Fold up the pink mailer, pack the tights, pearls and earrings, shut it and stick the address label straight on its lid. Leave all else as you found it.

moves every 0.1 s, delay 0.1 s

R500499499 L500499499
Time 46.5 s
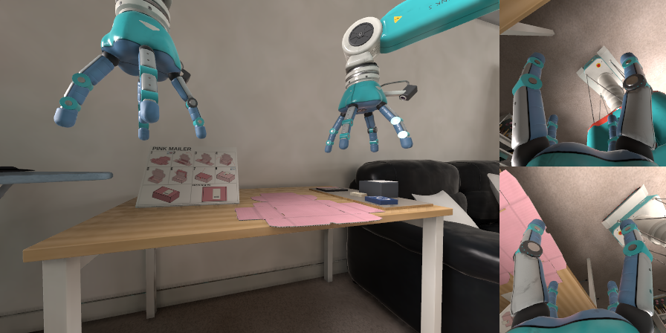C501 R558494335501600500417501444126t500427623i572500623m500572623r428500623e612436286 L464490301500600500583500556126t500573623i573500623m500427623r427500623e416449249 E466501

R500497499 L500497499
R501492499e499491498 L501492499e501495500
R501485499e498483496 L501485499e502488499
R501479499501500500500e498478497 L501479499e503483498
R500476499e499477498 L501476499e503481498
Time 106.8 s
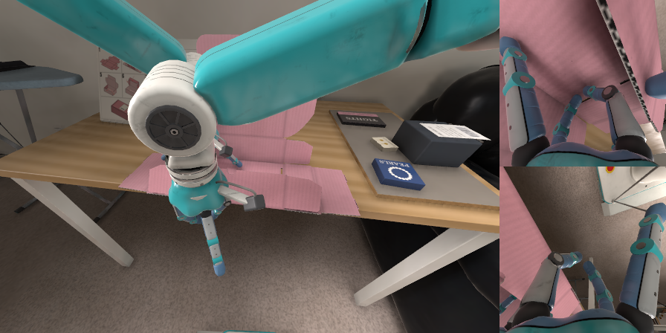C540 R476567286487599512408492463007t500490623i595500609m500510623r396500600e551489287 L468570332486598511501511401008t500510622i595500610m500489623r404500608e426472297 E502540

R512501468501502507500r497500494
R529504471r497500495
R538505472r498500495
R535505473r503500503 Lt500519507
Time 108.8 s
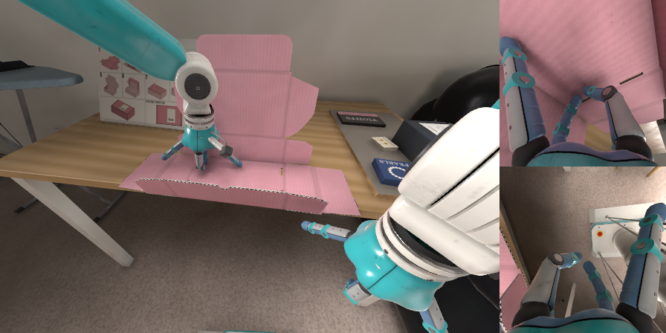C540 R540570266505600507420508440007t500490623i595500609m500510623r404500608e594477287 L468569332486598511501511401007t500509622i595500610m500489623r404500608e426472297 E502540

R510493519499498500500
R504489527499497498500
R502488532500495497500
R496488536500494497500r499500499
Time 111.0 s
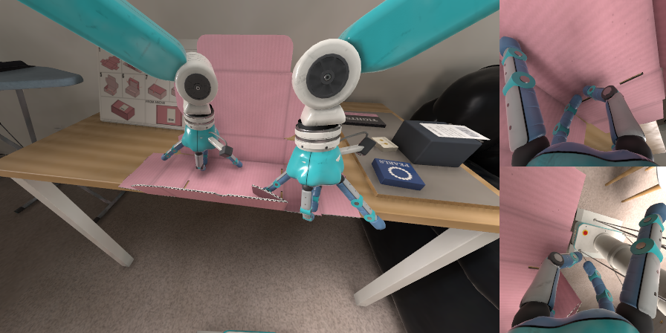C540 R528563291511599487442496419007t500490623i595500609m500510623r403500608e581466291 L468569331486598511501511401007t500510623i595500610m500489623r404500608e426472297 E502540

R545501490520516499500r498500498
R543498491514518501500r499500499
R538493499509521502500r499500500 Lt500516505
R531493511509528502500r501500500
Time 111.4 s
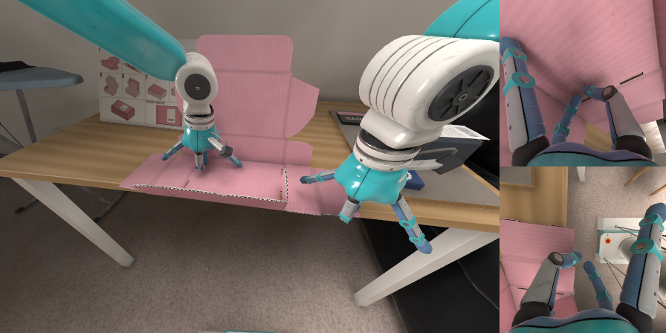C540 R546562289510599506422512439007t500490623i595500609m500510623r403500608e596460287 L468570331486598511501511401007t500510622i595500610m500489623r404500608e426472297 E502540

R526495521511536502500r501500501
R521497528512539504500 Lt500515506
R518498531512539505500e516504492
R516499533512540506500
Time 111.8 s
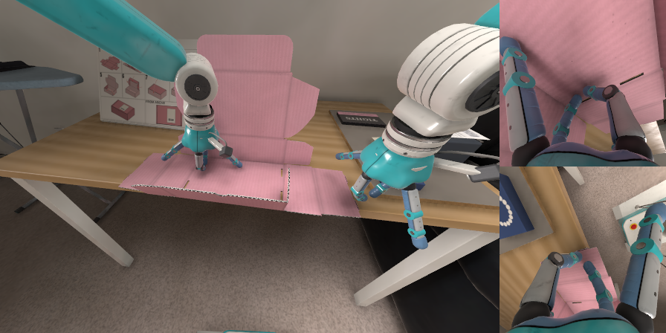C540 R555561301511598516401513491007t500490623i595500609m500510623r403500608e606461282 L468570331486598511501511401007t500510622i595500610m500489623r404500608e426472297 E502540

R514499531511537506500
R510499519507523504500
R504499506503508502500
Lt500515507
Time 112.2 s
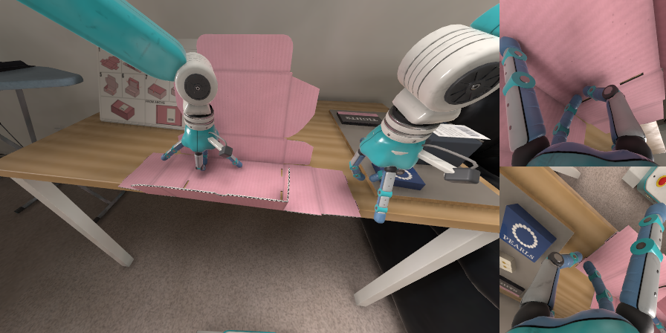C540 R560561309512597522404506528007t500490623i595500609m500510623r404500609e609464280 L468570331486598511501511401007t500510622i595500610m500489623r404500608e426472297 E502540

hold
R500499501501502500500
R506499513505516504500
R512499526510530508500
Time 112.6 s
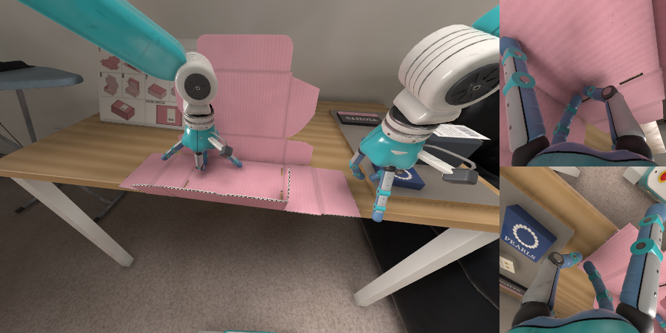C540 R561561312512596524407502537007t500490623i595500609m500510623r404500609e610465280 L468569331486598511501511401007t500509622i595500610m500489623r404500608e426472297 E502540

R516499532512537510500
R516499532513537511500
R516499533513537512500e508511494
R516499533512536513500e503511497
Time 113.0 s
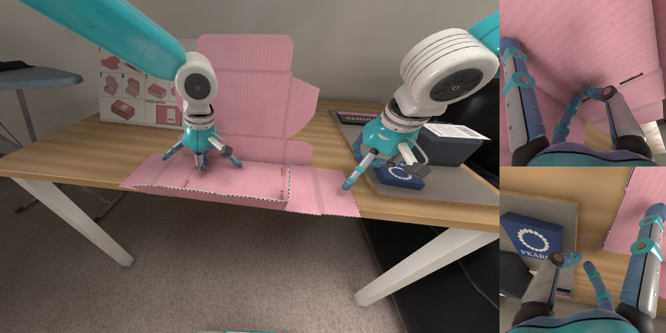C540 R568561326513593534442479579007t500490623i595500609m500510623r404500609e614470277 L468569331486598511501511401007t500509622i595500610m500489623r404500608e426472297 E502540

R513499534510530511500
R509500534508521508500
R500502534505510505500
R490503532502503502500
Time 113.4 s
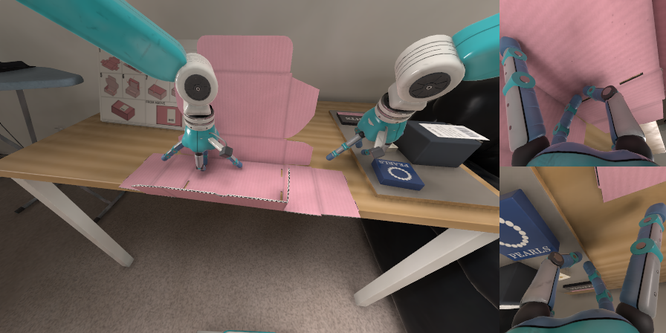C540 R572562341513591540474465590007t500490623i595500609m500510623r404500609e611475278 L468570331486598511501511401007t500509623i595500610m500489623r404500608e426472297 E502540

R477503521
R469502508
R473499490e486500508
R481496477500500499500
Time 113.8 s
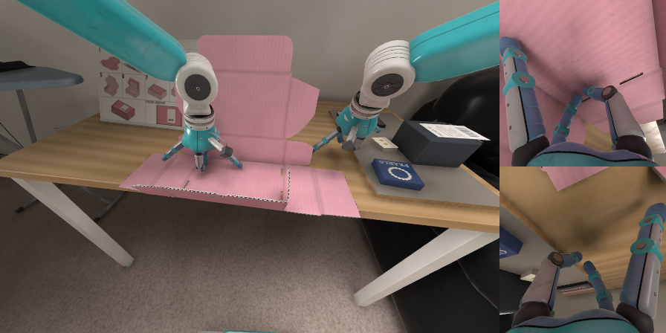C540 R561563345513591540475464590007t500490623i595500609m500510623r404500609e603478283 L468570331486598511501511401007t500509623i595500610m500489623r404500608e426472297 E502540

R487495470498501500500
R489495468496502500500 Lt500516505
R483495467497504499500
R474494469499505499500
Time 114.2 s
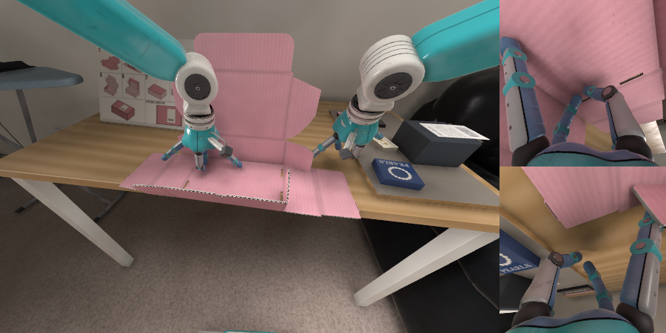C540 R555561332515592536478468592007t500490623i594500610m500510623r404500609e604476283 L468570331486598511501511401008t500510622i595500610m500489623r404500608e426472297 E502540

R466495475502508499500i502500498
R463497483505511498500 Lt500514506
R462502492509514498500e461514512
R464506499514516499500e457518510
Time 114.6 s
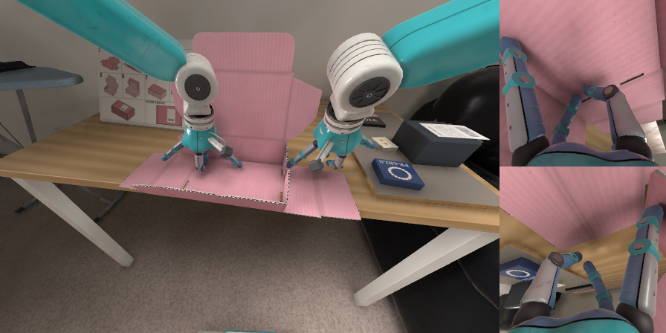C540 R540561324523589539492461592007t500490623i593500611m500510623r404500609e592481287 L468570331486598511501511401008t500510622i595500610m500489623r404500608e426472297 E502540

R470508508517519499500i504500496
R478509512515519498500
R488504509510512498500i505500495
R496501503
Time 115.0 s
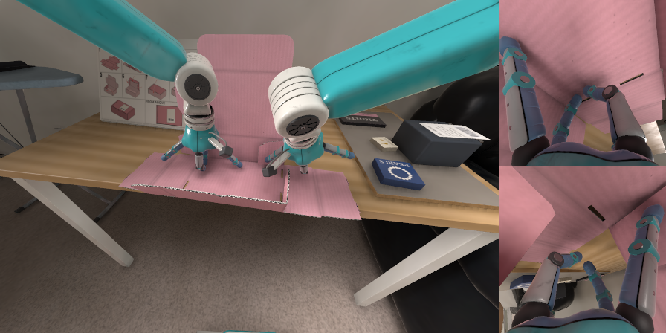C540 R530564327536580549512444582007t500490623i594500611m500510623r404500609e576489288 L468570331486598511501511401008t500510622i595500610m500489623r404500608e426472297 E502540

Ri505500494
Ri505500494
Ri505500494
Ri505500494
Ri505500493 Lt500514507
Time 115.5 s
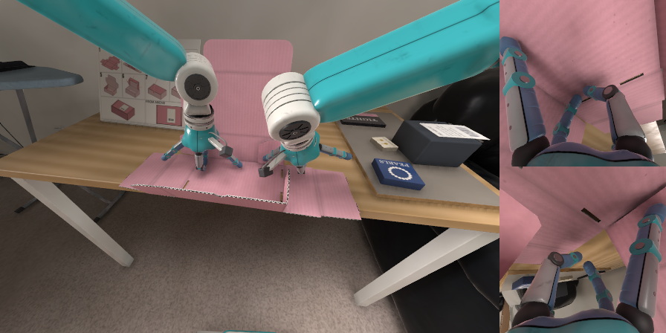C540 R530564327536579550512443581007t500490623i596500609m500510623r404500609e576489288 L468570331486598511501511401008t500510622i595500610m500489623r404500608e426472297 E502540

R501498499498499501500i505500493
R511494492491490501500i506500492
R525489488484480502500i504500494 Lt500514506
R541490493482478502500i505500493e555472492
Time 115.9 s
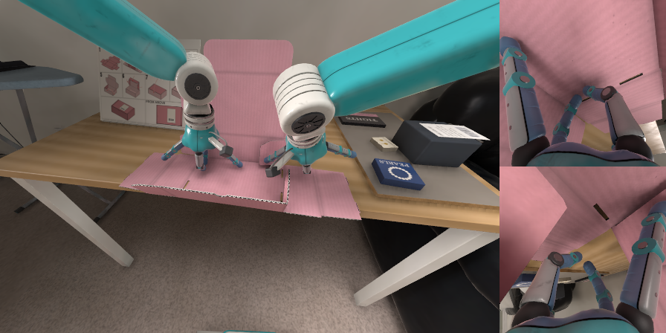C540 R535562325527585545500454589007t500490623i599500606m500510623r404500609e586484288 L468569331486598511501511401007t500509623i595500610m500489623r404500608e426472298 E502540

R548490498484480502500i501500499e555471487 Lt500514505
R534481491490488501500i500500501e540474488
R515470480i499500501e524475492
R505463474i498500502e515477494
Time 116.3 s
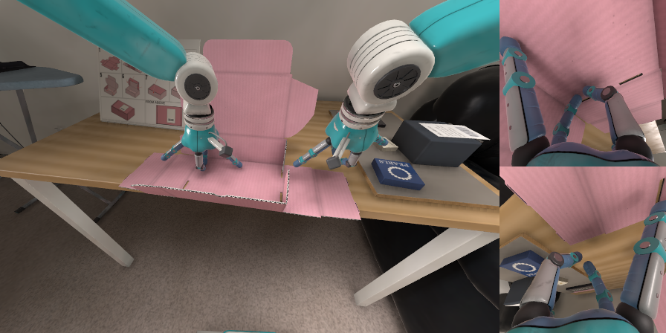C540 R549554320518592536483467593007t500490623i598500607m500510623r404500609e603472283 L468569331486598511501511401007t500509623i595500610m500489623r404500608e425472297 E502540

R504465474 Lt500514505
R503479484
R501493495
hold
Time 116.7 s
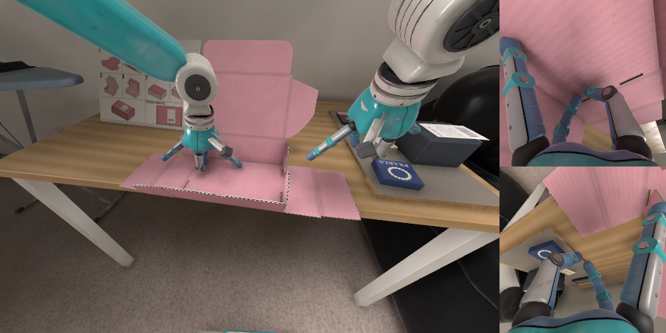C540 R551545313518591536483467593007t500490623i597500608m500510623r404500609e607467281 L468570331486598511501511401007t500509622i595500610m500489623r404500608e426472298 E502540

hold
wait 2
Rt500496502i499500501m500503502r501500501
Rt500482505i493500505m500518505r506500505
Rt500462505i485500510m500540505r515500510
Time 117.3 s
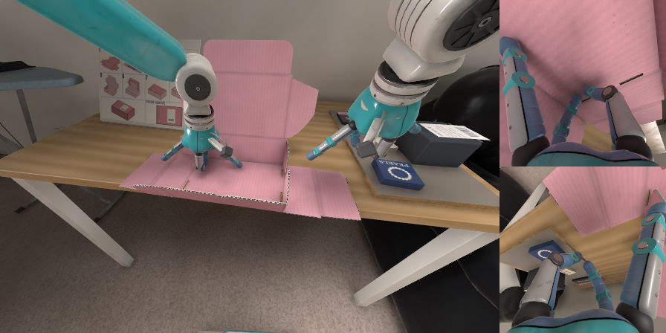C540 R551545313518591536483467593012t500487624i596500609m500512624r404500609e607467281 L468570331486598511501511401007t500509622i595500610m500489623r404500608e426472297 E502540

Rt500451500i480500512m500553499r520500512
Rt500456495i483500509m500546495r517500509
Rt500473494r511500505
Rt500487496
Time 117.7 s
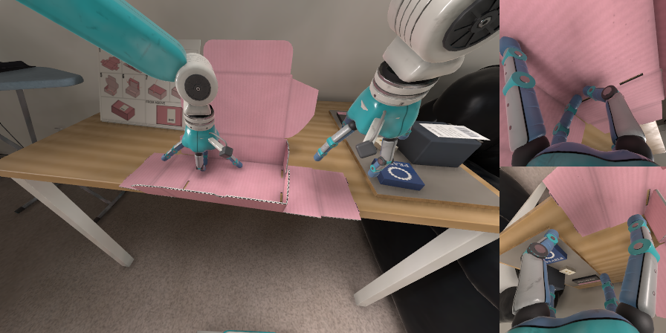C540 R551545313518591536483467593117t500434625i576500621m500565626r424500621e607467281 L468570331486598511501511401007t500509622i595500610m500489623r404500608e426472297 E502540

hold
Rt500499500 Lt500514505
Rt500501501i498500501m500499500r502500501
R484499497497490498500t500513501i489500501m500491500r511500501
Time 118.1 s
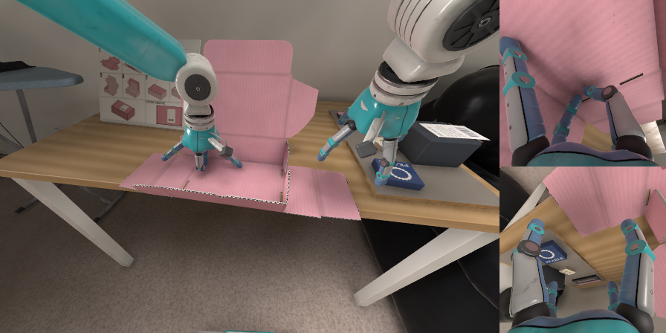C540 R551545313518592536483467593126t500426623i573500623m500572623r427500623e607467281 L468570331486598511501511401007t500510622i595500610m500489623r404500608e426472297 E502540

R460499493491474494500t500513500i487500500m500488500r513500500
R444500491488463491500i489500500m500489500r511500500e453494521 Lt500514506
R441500490489461491500t500506499i497500499m500497499r503500499
R440500489490460492500i497500500m500496500r503500500
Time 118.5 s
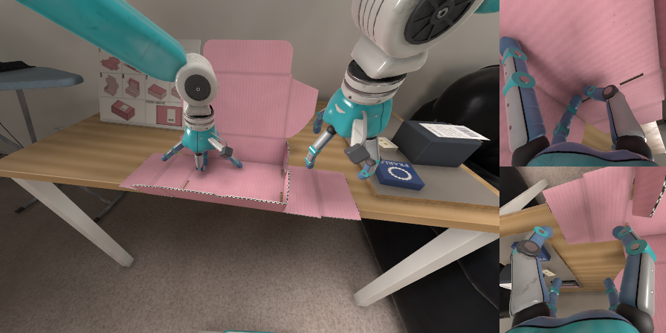C540 R533545310514594531445481581107t500440623i560500623m500560624r441500623e590465289 L468570331486598511501511401007t500510622i595500610m500489623r404500608e426472297 E502540

R441500489490460494500t500499501i493500501m500493501r508500501
R441502490490459494500t500510502i475500500m500475500r525500500
R442505490491459495500t500501500i499500500m500499500r501500500
R452520493494469497500t500512499i486500499m500486499r513500499e456514500
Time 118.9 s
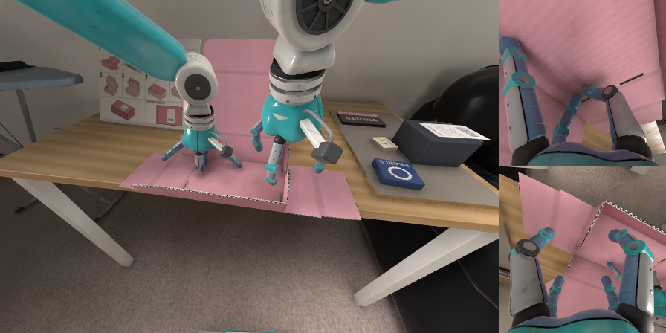C540 R507546305506597523407497536087t500446625i546500624m500546624r454500624e569467292 L468570331486598511501511401008t500510622i595500610m500489623r404500608e426472297 E502540

R469539498498485499500t500498498i508500499m500508499r492500499e466527497
R485546505t500498499i507500499m500507499r493500499e478531496
R497539513
R503527517i508500499
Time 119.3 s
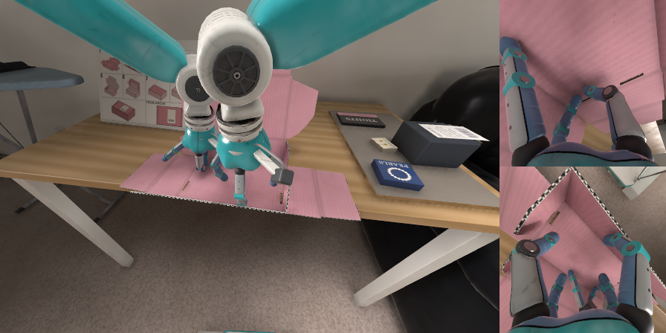C540 R495562305504598521401500516091t500446623i550500624m500551624r449500623e559478291 L468570331486598511501511401007t500510622i595500610m500489623r404500608e426472298 E502540

R504519514i507500499
R503516509i508500500
R502517503i510500500
R502517502i512500500 Lt500513506
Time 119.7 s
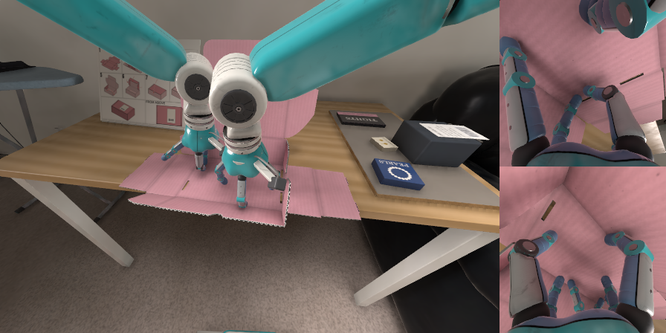C540 R495568311502598520401499516095t500446623i549500622m500554623r446500623e559482291 L468570332486598511501511401008t500510623i595500610m500489623r404500608e426473298 E502540

Ri513500501
Ri514500502
Ri516500503 Lt500513505
Ri517500503
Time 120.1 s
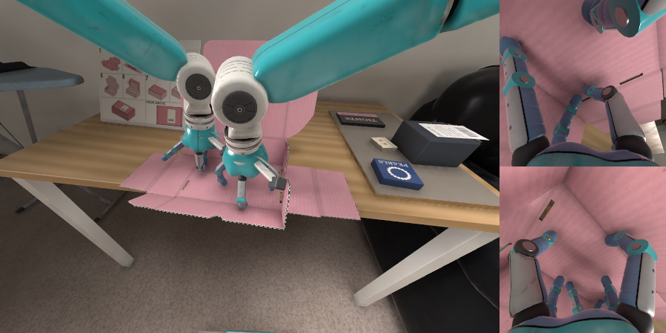C540 R495569311501598519401499515095t500446623i548500620m500554623r446500623e559482291 L468570332486598510502510401008t500510623i595500610m500489623r404500608e426473298 E502540

R503502504i518500503
R503482507t500501500m500499500r501500500
R503465504t500493500i528500497m500508500r492500500
R500452496i523500495e505467505 Lt500511504
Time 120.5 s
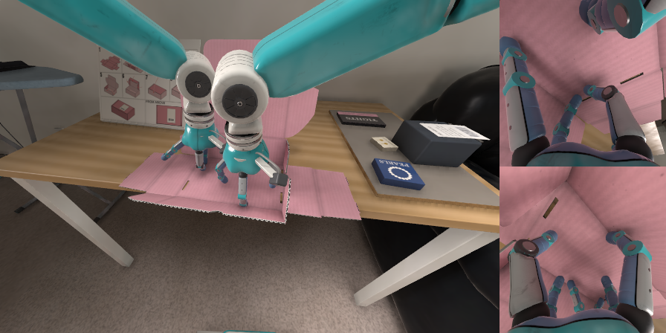C540 R496564311503598520401500515095t500446623i560500625m500554623r446500623e560477291 L468569332487599508503509400010t500512624i595500610m500489623r404500608e425472297 E502540

R498457484i512500496m500509500 Lt500510504
R496474467i493500501
R497488469t500499500i487500502m500501500 Lt500512505
R499495485i488500502m500499500
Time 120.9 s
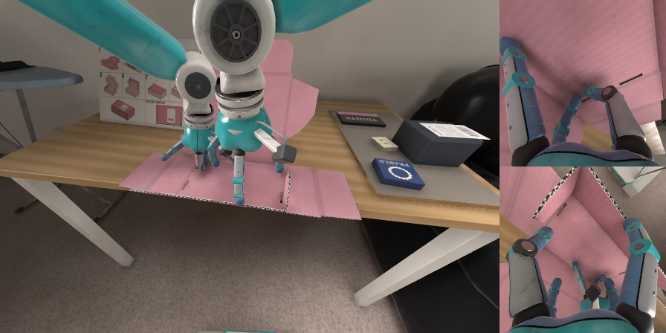C540 R495550302503598521401499516111t500439623i571500622m500563623r439500623e561469292 L468569331486599510501510401007t500509622i595500610m500489623r404500608e425472298 E502540

hold
R500499500
hold
R499508497 Lt500513505
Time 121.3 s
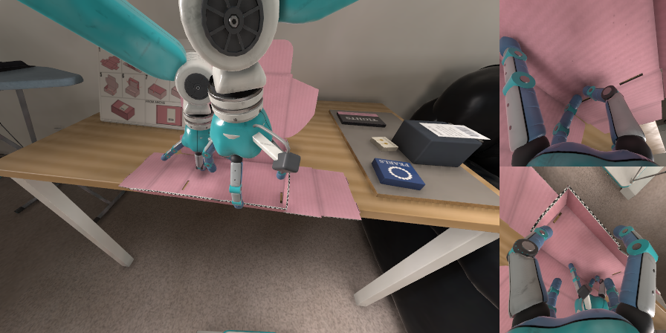C540 R495549300503598521401500517111t500438623i562500623m500562623r439500623e561469292 L468569331486598510501511401007t500509622i595500610m500489623r404500608e426472298 E502540

R497522493
R497531493
R499533498t500499500i499500500r501500500
R502526507t500504500i495500500m500496500r505500500
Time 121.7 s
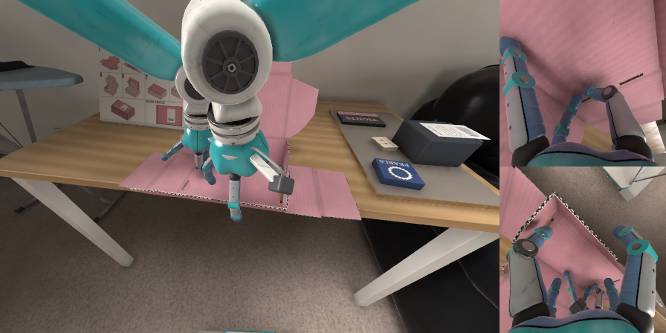C540 R494559298503598521401500517111t500438623i562500623m500562623r439500623e559477291 L468569331486598511501511401007t500509622i595500610m500489623r404500608e426472298 E502540

R503514516i495500500e498506499
R504506521t500504500i495500500m500496500r505500500e499500500
R503502522500500500500t500503500i496500500m500496500r504500500e500501500
R503505519i499500500m500496500e501506499
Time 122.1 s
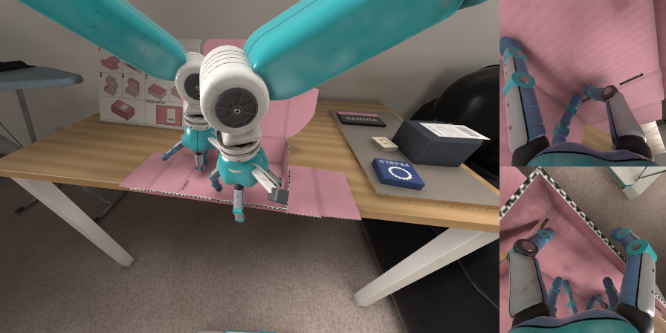C540 R495566305503598521401500517103t500442623i557500623m500558623r444500623e558479291 L468569331486598511501511401007t500509622i595500610m500489623r404500608e426472298 E502540

R503509516t500502500
R502513510i494500500m500496500r505500500 Lt500513506
R501514505t500504501i488500501m500491501r510500501
R500511503t500506500i487500500m500490500r511500500
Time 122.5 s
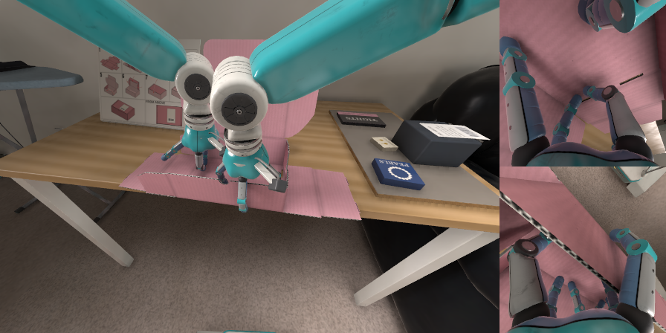C540 R496570310503598521401500517096t500445623i556500623m500554623r448500623e558482290 L468569331486598511501511401007t500510622i595500610m500489623r404500608e426472298 E502540

Rt500501500i499500501m500501501r496500500
Rm500503500 Lt500514505
Rm500503501
Rt500499500i498500500m500504501
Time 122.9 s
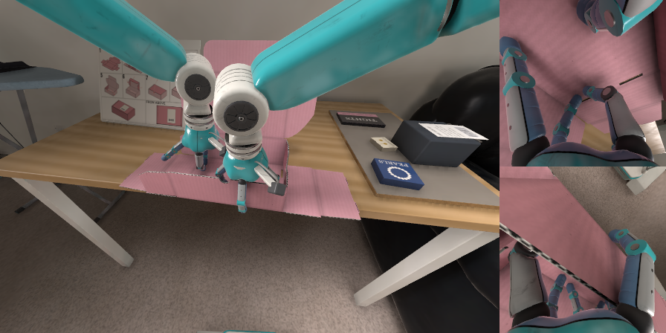C540 R495570311502598521401498516093t500446623i556500623m500552622r448500623e558483290 L468570331486598511501511401007t500509623i595500610m500489623r404500608e426473298 E502540

L497492499
L492471502500501500500e488475500
Ri498500500m500505501 L487453505500502500500t500505502e482462499
L486448503t500492497
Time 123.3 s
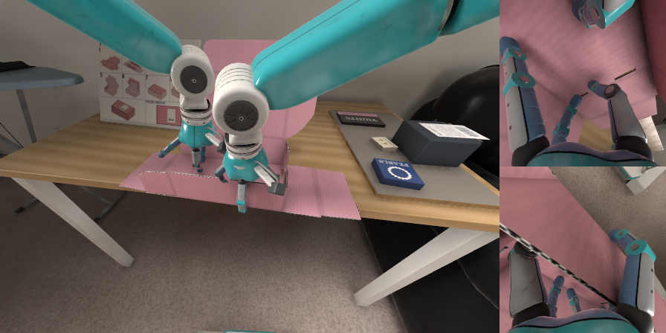C540 R495570311501598521401498516093t500446623i555500623m500552623r446500623e559483290 L466562332486598511500511401020t500522627i595500610m500489623r404500608e421464298 E502540

Ri497500500m500506501 L478455502500501500500t500489496
L466465503500502500500
Rm500507501 L455477504
L450486506500501500500e464487487
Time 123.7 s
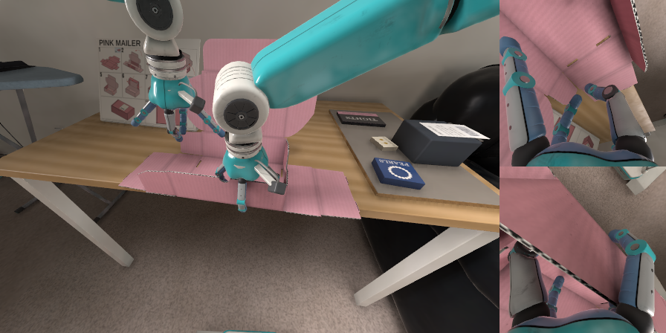C540 R495570311501598521401498516093t500446623i555500623m500552623r446500623e559482290 L454544333486598511497511401010t500512624i595500610m500489623r404500608e407452294 E502540

Ri497500500 L453499514502505500500e470497489
Rm500508501 L462512526505512499500e479508493
Ri497500500 L467520532507518499500
Rm500508501 L467521534510521500500
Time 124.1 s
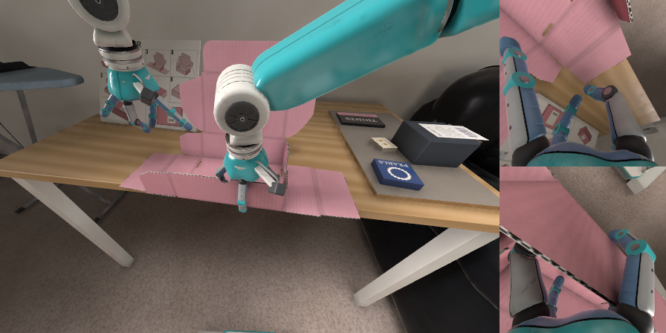C540 R496570311501598522401498516093t500446623i555500623m500553623r446500623e559482290 L435546341489598517486516402009t500511624i595500610m500489623r404500608e396454290 E502540

Rm500509501 L467520534512523500500
L467520534512524501500
L469521535510520501500
Rt500499499i496500500m500510500 L470521535507513501500
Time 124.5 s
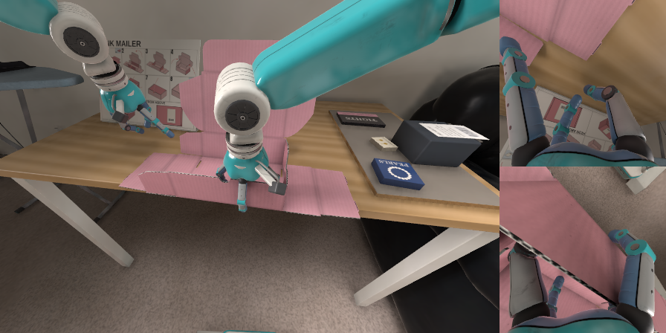C540 R496570311501598522401497516093t500446623i555500623m500552624r446500623e559482290 L422555356497594535454530416009t500511624i595500610m500489623r404500608e390464288 E502540

L484518537504507501500
Rm500511500 L505514540
Rt500500501 L526510527501500500500e536520514
Rt500501501 L541506505
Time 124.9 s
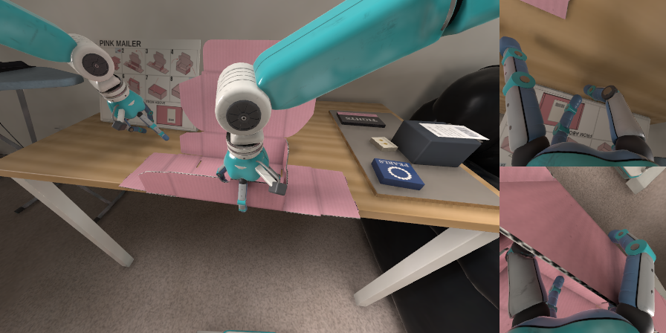C540 R496570311500598522401497516094t500445622i554500623m500553623r446500623e559482290 L418562371500592540447534422009t500511624i595500610m500489623r404500608e400476292 E502540

Rm500511499 L537500487
Rm500512499 L522497475
L506494471498499501500
L500493468496499501500
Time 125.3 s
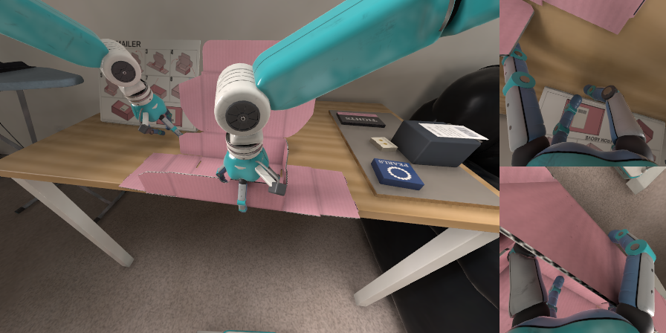C540 R496570311501598521401497517095t500445623i554500623m500553623r446500623e559482290 L431562365500591541447534422009t500511624i595500610m500489623r404500608e401469293 E502540

Rt500501500m500512499 L504493466496497501500e490479496
L511493463497495502500
L521494465499493502500i503500497
Rm500513499 L528496470502491501500
